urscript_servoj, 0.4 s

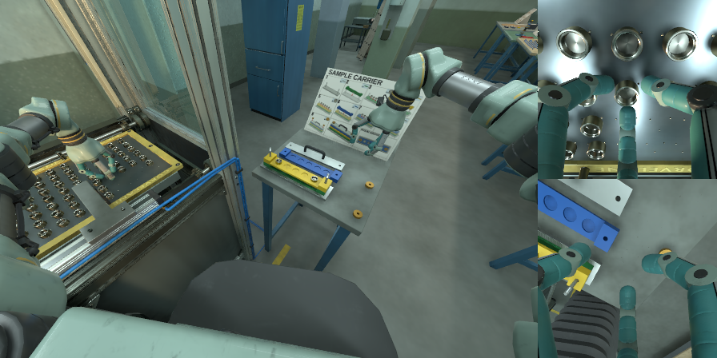R joints 100 32 -97 60 -110 104 -65, 641 -246 160, 6 13 -99, -48 -86 -14, 48, tips 0 -47 147, 21 12 146, -21 13 146. L joints 90 61 -101 35 -112 100 -55, 485 672 52, 0 0 -100, 100 3 0, 31, tips 0 24 146, 21 -11 146, -20 -11 146. Torso joints 398. Base. Head 8 47. Camera 106 13 532, 67 9 -74, 14 -99 0
servoj([1.7501, 0.5549, -1.6882, 1.0537, -1.9154, 1.8198, -1.1405]) # right
rq_move(168) # right
set_thumb([0.000, -0.047, 0.147]) # right
set_index([0.021, 0.012, 0.146]) # right
set_middle([-0.021, 0.013, 0.146]) # right
servoj([1.5757, 1.0650, -1.7649, 0.6184, -1.9532, 1.7513, -0.9665]) # left
rq_move(199) # left
set_thumb([0.000, 0.024, 0.146]) # left
set_index([0.021, -0.011, 0.146]) # left
set_middle([-0.020, -0.011, 0.146]) # left
set_torso([0.398])
set_base([0.000, 0.000, 0.0000])
set_head([0.1402, 0.8209])

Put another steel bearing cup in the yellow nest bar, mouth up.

servoj([1.7504, 0.5554, -1.6881, 1.0546, -1.9155, 1.8198, -1.1398]) # right
rq_move(169) # right
servoj([1.5790, 1.0781, -1.7641, 0.6562, -1.9580, 1.7479, -0.9407]) # left
rq_move(200) # left
set_thumb([0.000, 0.023, 0.146]) # left
set_index([0.020, -0.011, 0.146]) # left
set_middle([-0.021, -0.012, 0.146]) # left
set_base([0.000, 0.000, -0.0001])
set_head([0.1379, 0.8207])
